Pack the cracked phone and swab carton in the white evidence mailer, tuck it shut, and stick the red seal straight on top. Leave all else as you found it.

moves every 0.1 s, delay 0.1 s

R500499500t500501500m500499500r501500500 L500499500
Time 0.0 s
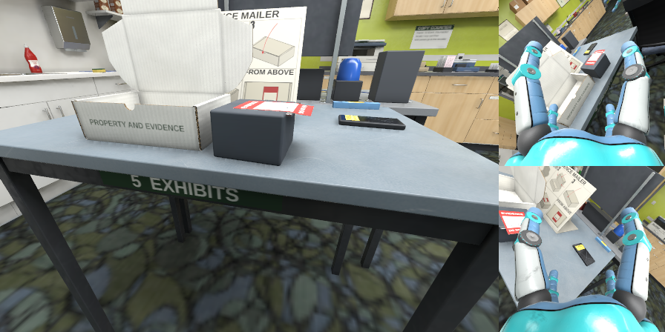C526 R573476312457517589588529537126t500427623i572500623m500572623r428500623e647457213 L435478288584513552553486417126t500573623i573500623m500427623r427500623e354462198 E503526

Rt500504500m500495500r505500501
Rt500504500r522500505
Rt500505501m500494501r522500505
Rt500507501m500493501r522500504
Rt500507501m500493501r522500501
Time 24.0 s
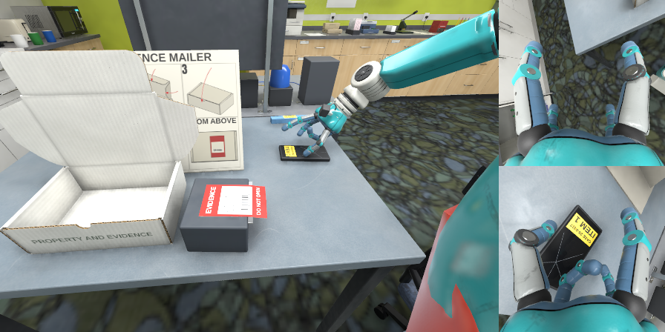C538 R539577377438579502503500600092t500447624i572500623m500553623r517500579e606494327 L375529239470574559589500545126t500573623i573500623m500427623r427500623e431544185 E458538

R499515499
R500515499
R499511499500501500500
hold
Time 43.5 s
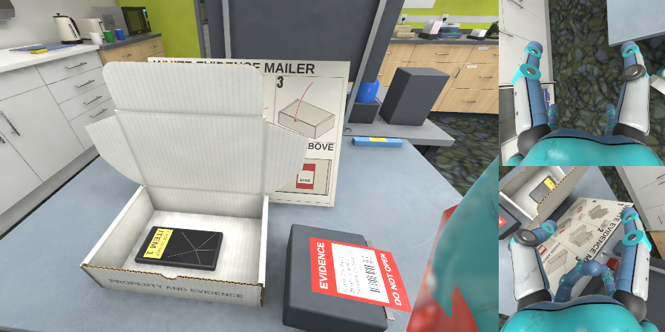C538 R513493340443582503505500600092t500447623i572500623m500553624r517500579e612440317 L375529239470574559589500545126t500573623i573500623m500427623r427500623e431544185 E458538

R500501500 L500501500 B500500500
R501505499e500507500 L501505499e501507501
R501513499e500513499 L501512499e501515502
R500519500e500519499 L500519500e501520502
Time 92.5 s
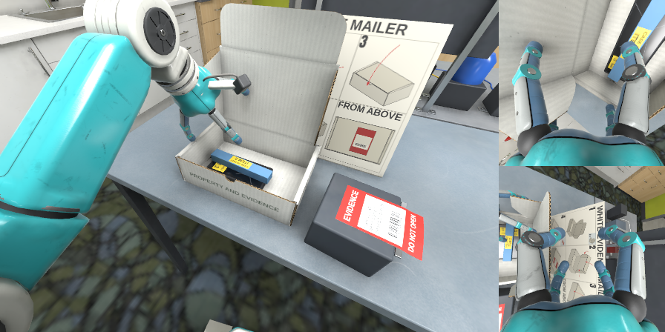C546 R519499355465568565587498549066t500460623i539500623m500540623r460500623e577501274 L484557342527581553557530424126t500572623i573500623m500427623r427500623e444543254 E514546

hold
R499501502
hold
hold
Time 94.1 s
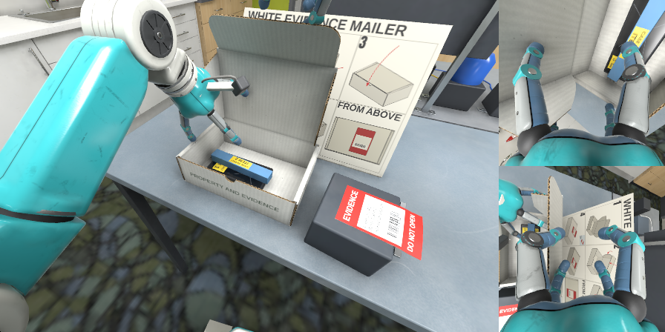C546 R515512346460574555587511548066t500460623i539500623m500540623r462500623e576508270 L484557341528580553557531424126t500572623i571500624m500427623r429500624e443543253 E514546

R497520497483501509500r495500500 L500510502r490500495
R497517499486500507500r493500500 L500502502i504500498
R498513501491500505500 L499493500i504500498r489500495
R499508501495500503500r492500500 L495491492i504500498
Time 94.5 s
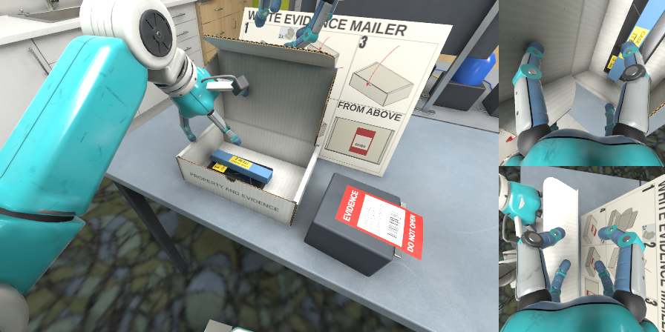C546 R513519343452579537585531543066t500460623i539500623m500540623r464500623e573509269 L484557341528580553557530423126t500572623i571500624m500427623r429500624e443543253 E514546

R500505499497500502500 L491492482500499498500i505500498r499500500
R499502498r493500501 L486495470r506500503
R499501499499500501500 L480497464i501500500r508500503
R500502500498500501500 L472499469500499495500i498500501
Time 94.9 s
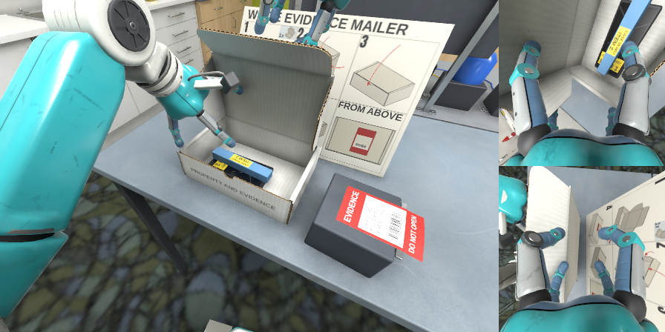C546 R513521343449580533584536541066t500460623i539500623m500540623r458500623e573509269 L481554334530580552558528424126t500573623i575500622m500427623r421500621e441545246 E514546

R500503500497500502500r498500500 L465502482499498490500r503500501e476504473
R500504500496500502500r499500500 L457505505498498483500
R500506501495500503500 L452508525498497478500
R500507502495500503500r499500500 L455511530498496478500
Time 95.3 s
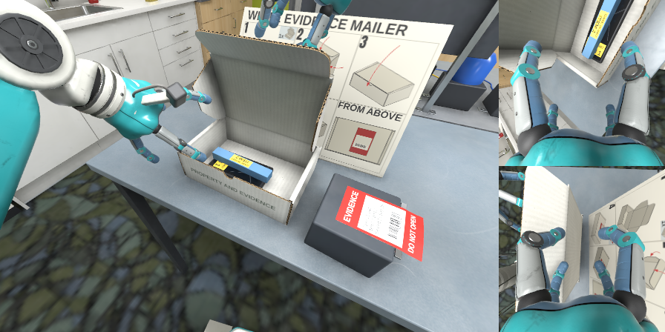C546 R513523343447580529583540540066t500460623i539500623m500540623r458500623e572509269 L466555327540576552563519425126t500573623i574500623m500427623r427500623e432547236 E514546

R500506501495500503500 L465514525499497482500
R500504499496500502500r499500501 L480516513500498489500
R500503499497501501500r500500501 L493518503
L500516499
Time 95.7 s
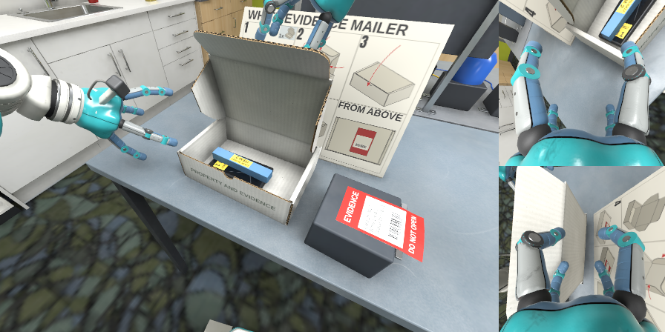C546 R513526344444580523581546536066t500460623i539500623m500540623r459500623e571508270 L452561337556564553569500427126t500573623i573500623m500427623r427500623e424547240 E514546

L501513499
Rr499500500 L500511500
R500500499 L499510500
L499510499
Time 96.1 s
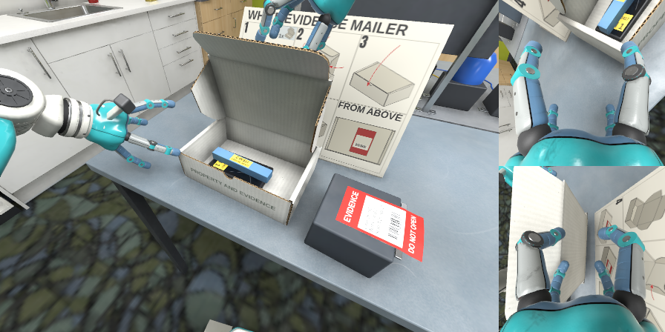C546 R513526344444580522581547535066t500460623i539500623m500540623r460500624e571508270 L452568337556564553569500427126t500573623i573500623m500427623r427500623e425547238 E514546

L499509500
L500505500
Rr499500499
Lt500498501
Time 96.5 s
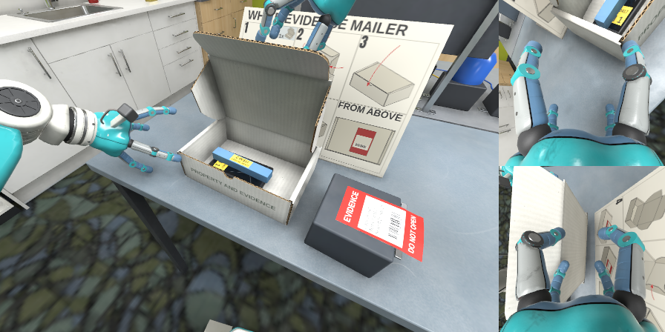C546 R514526344444580522581547535066t500460623i539500623m500540623r461500624e571508270 L451571337556564553569500427126t500574623i573500623m500427623r428500623e425547238 E514546

hold
R500498501 L500499500
R502494504r497500500 L499492499r498500499
R503490507 L497483498r497500499
R504486507503500499500r497500501 L497475495r499500500
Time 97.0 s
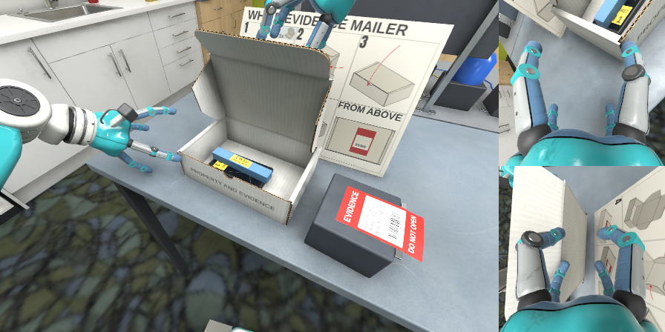C546 R514526345444580522581547535066t500460623i539500623m500540623r461500623e571507270 L451570337556564553569500427126t500573623i573500623m500427623r428500623e424547238 E514546

R504484506507500497500 L497471493
R504483506512501494500 L497472493t500501499
R504482505515502492500r501500500 L498476495r501500500
R504481505517502491500r502500500 L499485497
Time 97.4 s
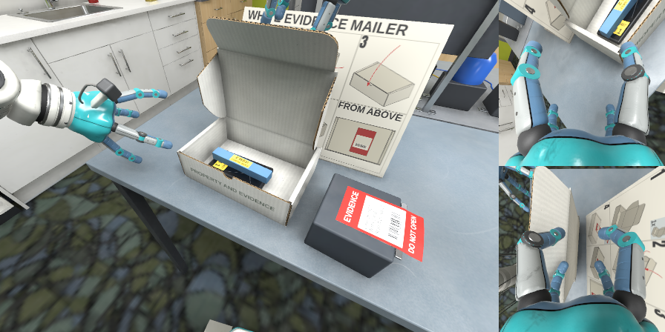C546 R516520348448580530583540539066t500460623i539500623m500540623r458500623e572504272 L450560335556564553569500428126t500572624i573500623m500427623r427500623e423547238 E514546

R504480506519502490500 L500494499
R504481506518502490500
R503482504516502491500e509499499
R502486503512502493500
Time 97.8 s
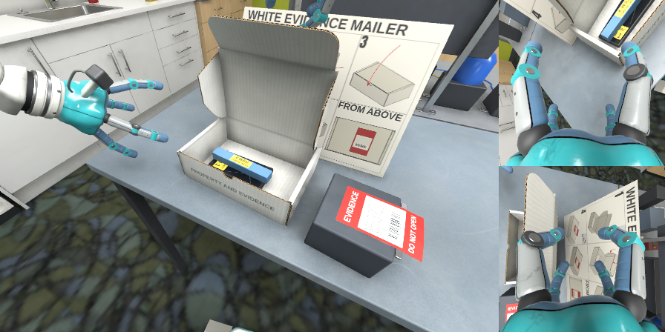C546 R518512351460576552588517544066t500460623i539500623m500540623r460500623e575505271 L449556334556564553569500428126t500573623i573500623m500427623r428500623e422546238 E514546

R502491502508501496500
hold
R500498499502500500500
hold
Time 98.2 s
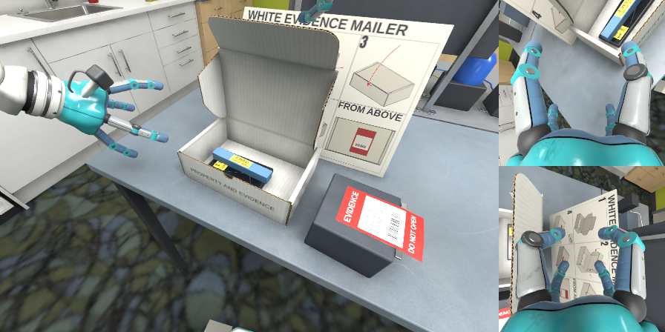C546 R519508353466571562590505544066t500460623i539500623m500540623r460500623e577505271 L449556334556564553569500428126t500573623i573500623m500427623r428500623e422546238 E514546

R500499499500500500500
L502498498500500501500
L509496494500502505500
L519492489501504510500
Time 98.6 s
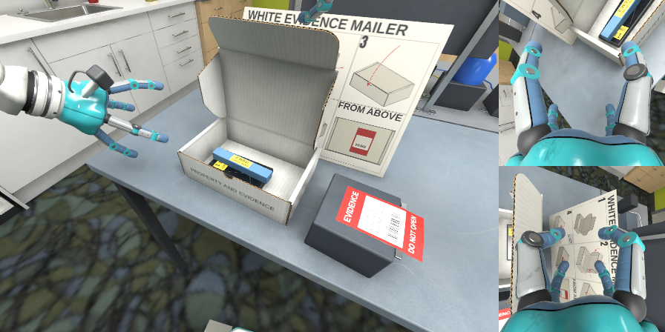C546 R519508353466570562590505544066t500460623i539500623m500540623r460500623e577505271 L450556334555564553569500428126t500573623i573500623m500427623r427500623e422547238 E514546

L534487482502505516500e516502498
L546484477503507521500
L548484483503507521500
L542489494502505518500
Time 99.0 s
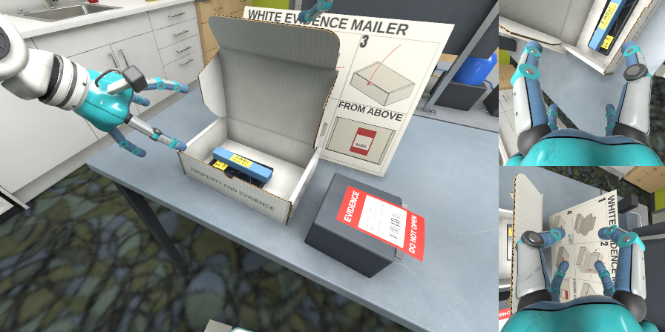C546 R519508353466570562590505544066t500460623i539500623m500540623r460500623e577505271 L460553328546572551563514424126t500573623i573500623m500427623r427500623e428547238 E514546

L532497510501503510500
L523504523500501504500
L518506527
L516506526
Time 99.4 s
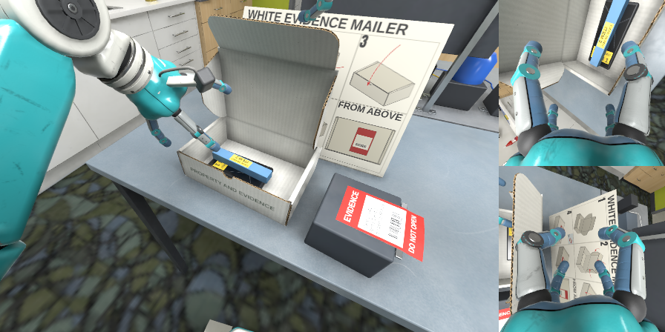C546 R519508353466570562590505544066t500460623i539500623m500540623r460500623e577505271 L476550329533580551553528420126t500573623i573500623m500427623r427500623e435545247 E514546

L513505522
L510504516
L507504512
L505505510
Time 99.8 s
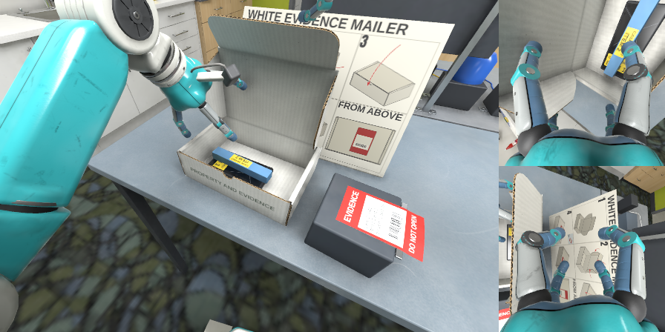C546 R519508353466570562590505544066t500460623i539500623m500540623r460500623e577505271 L483553340533580550553528420126t500573623i573500623m500427623r427500623e439543255 E514546

L503507506
L501508503
L500509500
L500510499
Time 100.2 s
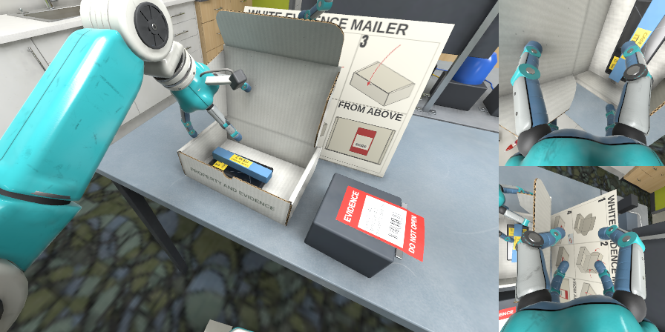C546 R519508353466570562590505544066t500460623i539500623m500540623r460500623e577505271 L485556343533580551553529420126t500573623i573500623m500427623r427500623e440543257 E514546

L500511500
hold
hold
Lr498500500
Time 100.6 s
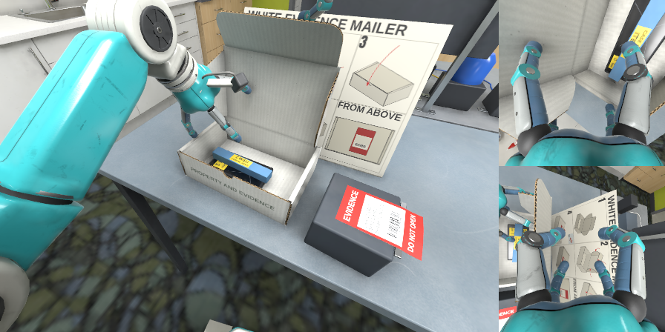C546 R519508353466570563590505544066t500460623i539500623m500540623r460500623e577505271 L485557344531581551552530420126t500573623i573500623m500427623r428500623e440543258 E514546

R499499500 Li499500501
R495501493 L500510500
R491504485500501500500 L500511500
R489507481498501501500 L500512500r497500499
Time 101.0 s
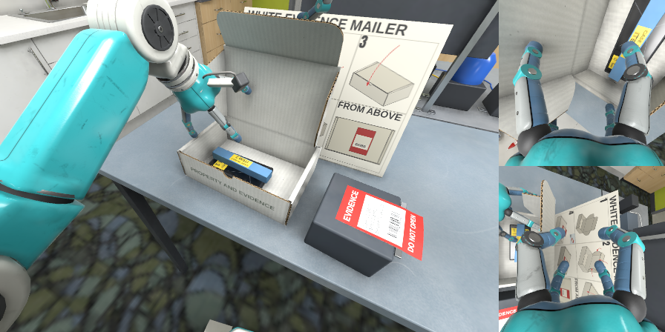C546 R517508350466570563590505544066t500460623i539500623m500540623r460500623e577506271 L485557344530581550552530420126t500573623i573500623m500427623r428500624e440542258 E514546

R489510481496501502500
R491514486491500505500
R493517491487500508500
R496520496483500510500 Li501500499
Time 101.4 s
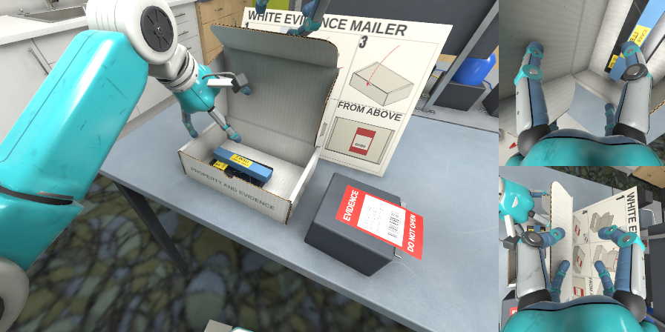C546 R514513343463574556590513542066t500460623i539500623m500540623r462500623e576511268 L485557344531580551552531420126t500573623i572500624m500427623r429500624e440543258 E514546

R497521499481500511500r497500500 Lr495500498
R499520502482500510500
R500519503485500509500r495500500
R500516504488500507500r493500501 Li502500499r494500498
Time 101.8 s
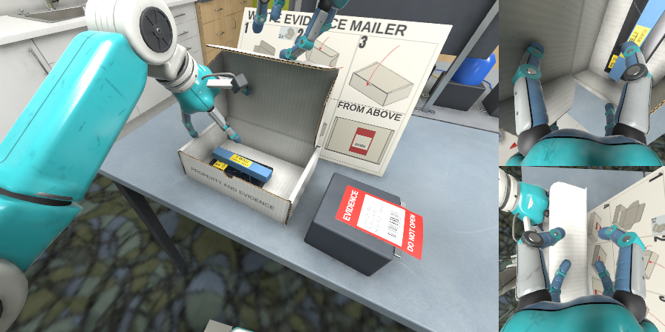C546 R513521341452580536586536536066t500460623i539500623m500540623r465500622e573512268 L485557344531580551552531420126t500573623i571500624m500427623r429500624e440543258 E514546

R500513504491500505500r491500501 Li503500499
R500508504r490500502
Rr488500502 Lr493500497
Rr487500502
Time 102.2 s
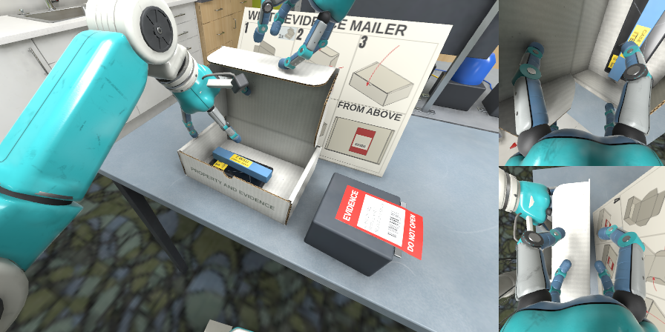C546 R513524342447580528584545532066t500460623i539500623m500540623r466500621e571511268 L485557344531580551552531420126t500573623i571500624m500427623r429500624e440543258 E514546

Rr486500503 Li504500499
Rr486500503 L500510501r492500496
R500504502499500500500r486500502 L500503501i504500498
R501505503r487500501 L499495499i504500498r491500496
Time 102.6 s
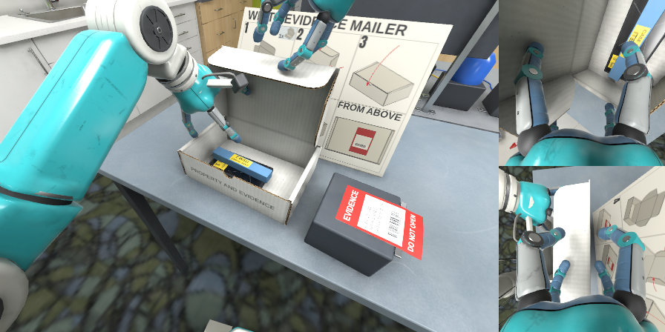C546 R513524342447580528584545532066t500460623i539500623m500540623r463500623e571511268 L485557344531580551552531420126t500573623i572500624m500427623r429500624e440543258 E514546

R501504502499500501500r487500501 L495493492
R501503500 L491494482i504500498r498500499
R502503499 L485496472i501500500r504500502
R502504500500500500500r494500500 L480496467500500499500i498500501r505500502
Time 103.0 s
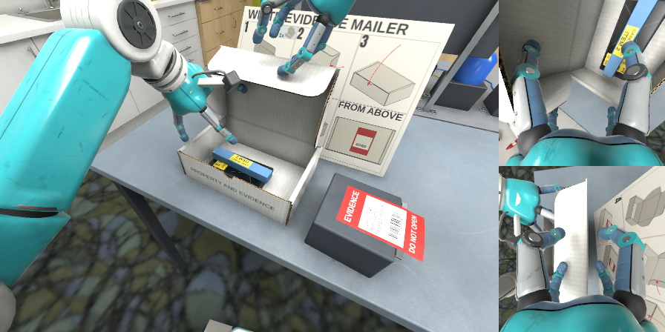C546 R513525342445580526583547531066t500460623i539500623m500540623r456500624e571511268 L483555339533580550553529420126t500573623i575500622m500427623r422500621e439544254 E514546

R502505501499500500500r496500500 L474497468500500497500r504500502
R502505501r497500500 L468498474499499493500r503500501
Rr498500500 L460503502497498485500
R501502501r499500500 L455508530496497478500
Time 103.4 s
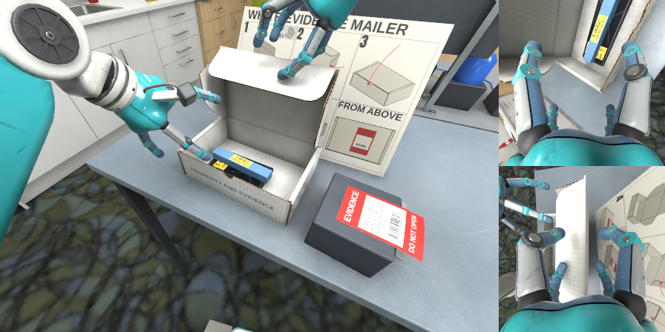C546 R513527342445580525583548530066t500460623i539500623m500540623r455500624e571511268 L470554327539578550556524420126t500573623i573500623m500427623r427500623e432547240 E514546

R501502502r500500501 L457510541497496477500
Rr501500500 L465510535498496481500
Rr503500500 L480513520499498488500
Rr504500500 L492515507
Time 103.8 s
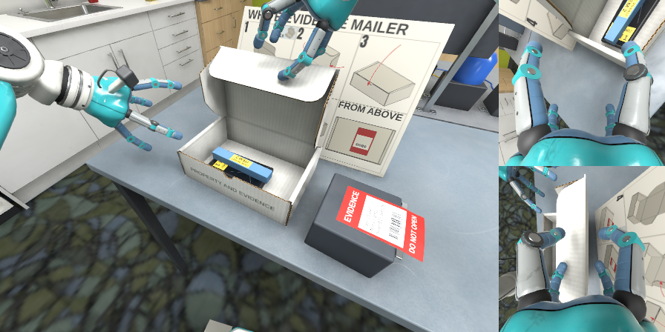C546 R513527342445580525583548530066t500460623i539500623m500540623r455500623e571511268 L454559342558565549564502423126t500573623i573500623m500427623r428500623e424546246 E514546

Rr504500500 L498510501500500499500
Rr504500500
L500500500
hold
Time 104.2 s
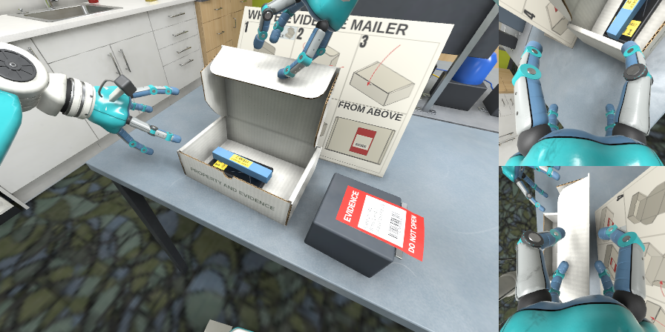C546 R513527342445580525583548530066t500460623i539500623m500540623r459500623e571511268 L453563343559564549564500423126t500573623i573500623m500427623r428500623e423546247 E514546

Rr502500501
L501500499
L501504499
L502508500
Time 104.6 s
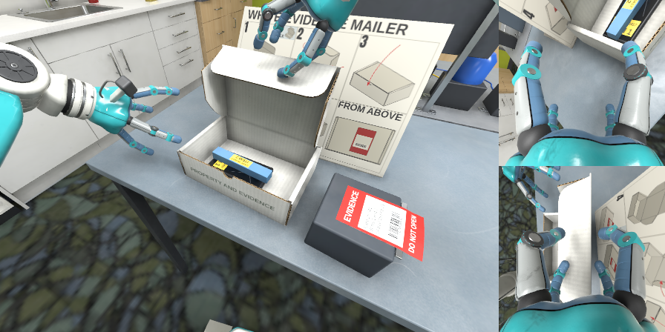C546 R513527342445580525583548530066t500460623i539500623m500540623r461500623e571511268 L453563342559564549564500423126t500573623i573500623m500427623r428500623e423546247 E514546

L501509500
L500509500
L499509500
Rr499500500 L499511500t500499501
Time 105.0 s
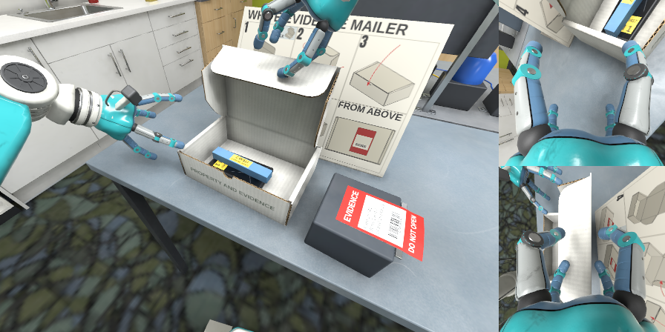C546 R513527342445580525583548530066t500460623i539500623m500540623r461500623e571511268 L454567343560563549564500423126t500574622i573500623m500427623r428500623e423546246 E514546

L499514500
L499516499t500497502
L500515498t500495502
Rr498500500 Lt500493503
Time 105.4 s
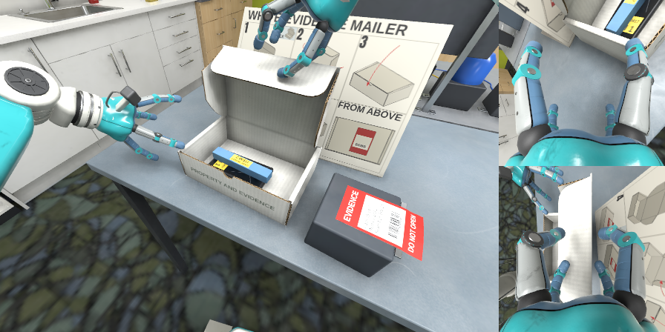C546 R513527342445580525583547530066t500460623i539500623m500540623r462500623e571511268 L453568344562562548564496423126t500578621i573500623m500427623r428500623e423546247 E514546

Lt500492503
Lt500491504
R500501501r497500500
R497504495502501499500 L500514497t500490504
R493507489504501498500r497500501e504512491 L500515498t500490504
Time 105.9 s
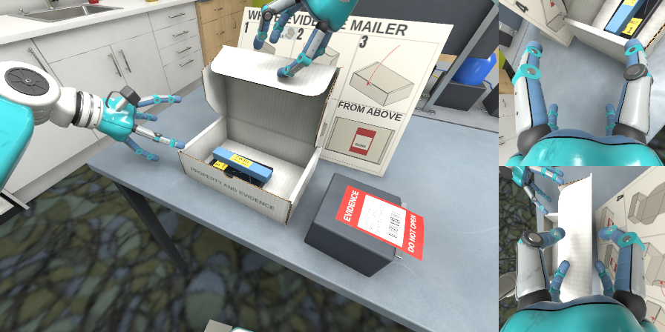C546 R513527342445580525583548530066t500460623i539500623m500540623r461500623e571511268 L453568344563562547564494423126t500576622i573500623m500427623r428500623e423546248 E514546

R491509485505500497500 Lt500489504
R491511484505500497500 L500515497503500507500t500488504
R489514483507500496500r496500501 Lt500487505
R488517481510500494500
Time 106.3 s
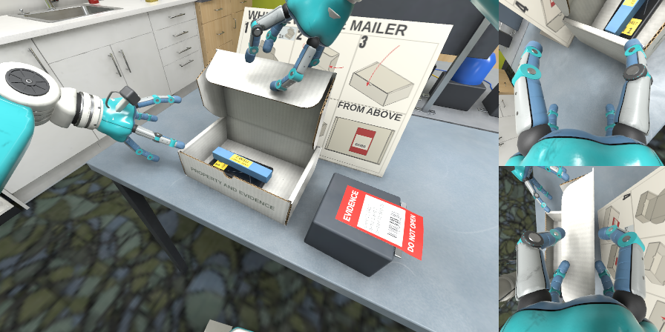C546 R510530337447580530584544532066t500460623i539500623m500540623r461500623e572517264 L453568344563562547564494423126t500576622i573500623m500427623r428500623e423546248 E514546

R488519480511500493500 Lt500486505
R488522480513500492500 Lt500486505
R489524481514500491500m500499500 Lt500485505
R490524482515500491500
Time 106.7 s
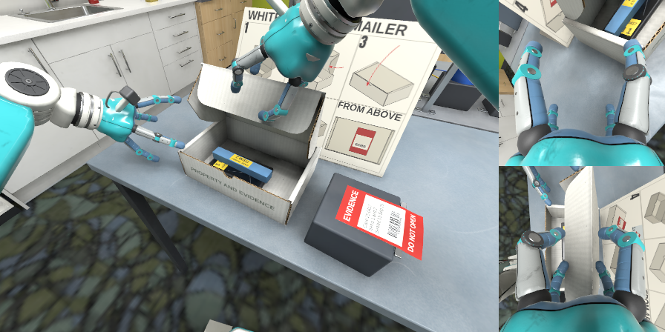C546 R504538327455578543588529538067t500460623i539500623m500541623r459500623e572526255 L453568344563562547564493423126t500576622i573500623m500427623r428500623e423546248 E514546

R491524484514500491500m500498500 Lt500484505
R493522487513500492500r501500500
R495519491510500494500 L500515499t500483505
R497515494507500495500m500498500r503500500
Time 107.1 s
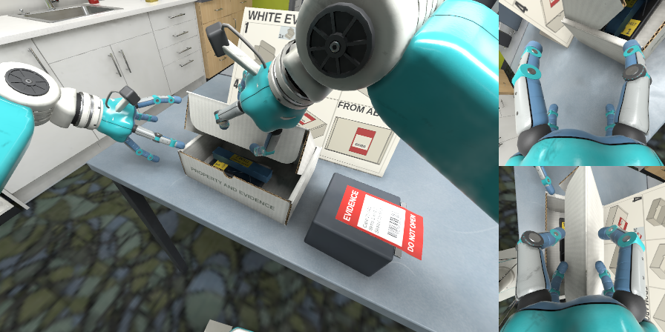C546 R500547320465573559590510542067t500460623i539500623m500540623r457500624e572533246 L453568343563562547564493423126t500575622i573500623m500427623r428500623e423546248 E514546

R498509498504500497500r504500500
Rr505500500 Lt500483504
Rr506500499 Lt500482504
Rm500498500r507500499
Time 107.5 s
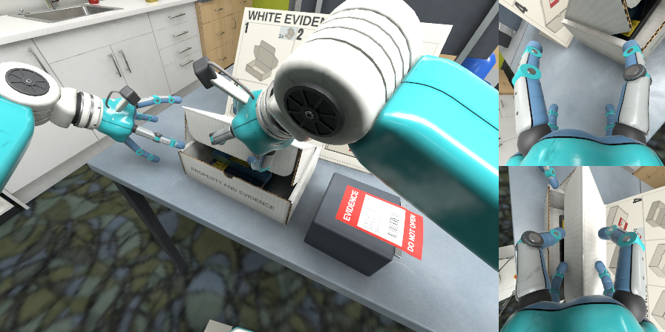C546 R499551318468570564590503543067t500460623i539500623m500540623r456500624e571535243 L454568343563562546563493423126t500575623i573500623m500427623r428500623e423546248 E514546

R501502502r508500499 Lt500482505
R500507500502500499500r508500499
R498513498503500498500r508500499e502503494 Lt500481506
R497515496r508500499
R496513495m500498500r508500499 Lt500481506
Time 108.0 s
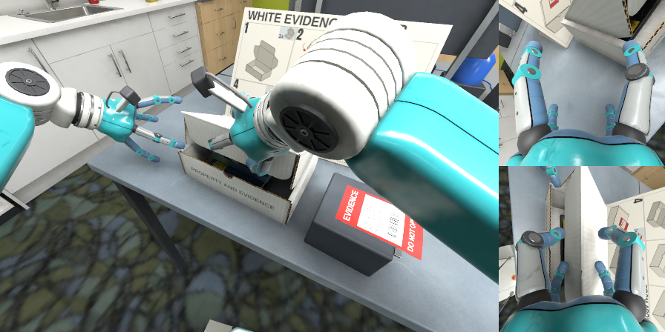C546 R498553317468569566590501543067t500460623i539500623m500540623r459500623e571536242 L454568343563562546563493423126t500574622i573500623m500427623r428500623e423546248 E514546

R496507494495500503500
R497501494489500506500 L499513499t500480506
R497499495484500509500m500495500 L500503499
R496501496481500511500 L500492500t500480505
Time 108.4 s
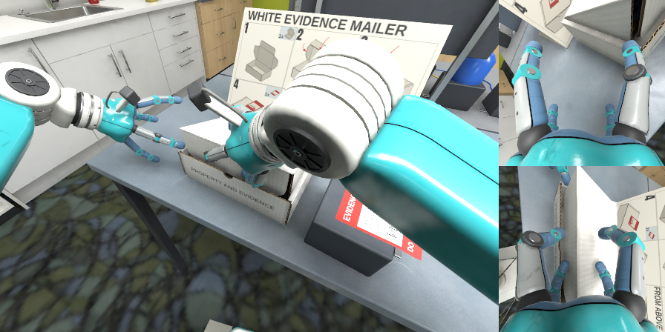C546 R496556314467571563590505543069t500460623i539500623m500542623r461500623e570537240 L454568343564562546563493423126t500574623i573500623m500427623r428500623e423546248 E514546

R496504497481500511500r499500500e499497505 L494485504
R497507497483500510500r495500501 L489482507t500499500
R498509496487500508500 L486481507t500514497
R498511497491500506500 L487482507t500516496
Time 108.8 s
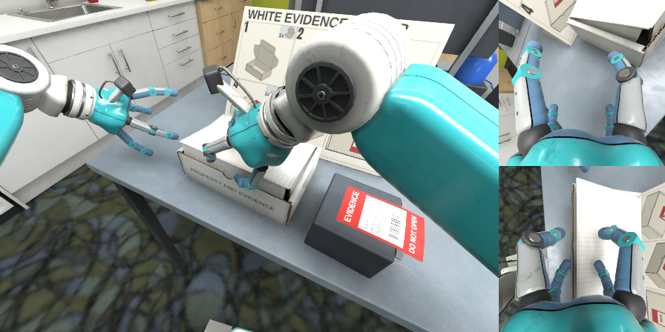C546 R495557311456579543588529538065t500460623i539500623m500539623r465500622e569535241 L452564343560564548564498423115t500555628i573500623m500427623r428500623e421545248 E514546

R499511499495500504500r498500500 L492489505t500511496
R500512499m500501500 Lt500505498
R501511499499500500500m500502500
R501509499
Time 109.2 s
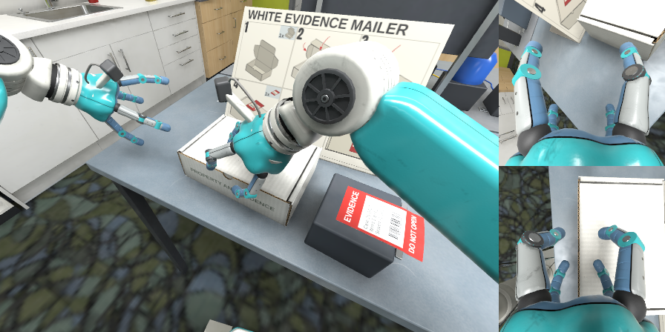C546 R494563310449580533585540534063t500460623i539500623m500536623r461500623e569536240 L448559346559564549564500423126t500572623i573500623m500427623r428500623e419544251 E514546

R500508499m500505501 L500499499
Rm500507502
Rm500510503
Rm500511503
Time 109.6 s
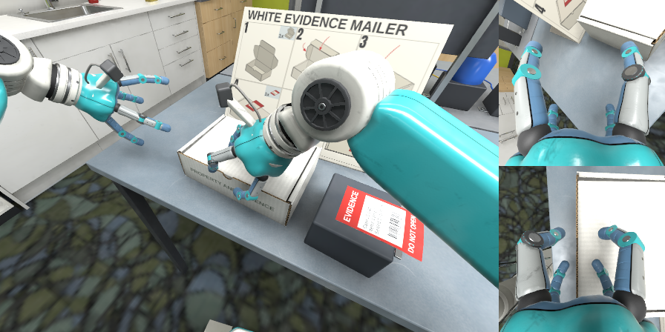C546 R495564311450580534585539534059t500460623i539500623m500532621r460500623e568536240 L448559346559564549564500423126t500572623i573500623m500427623r428500623e419544251 E514546

R499504497m500513504 L500498500
R499494498m500514504 L500489499
R501483498m500515504 L502477497501501501500
R512470499502501500500m500513502 L511466493505504505500
R525463498505502499500m500500499e520498501 L523462488510508511500
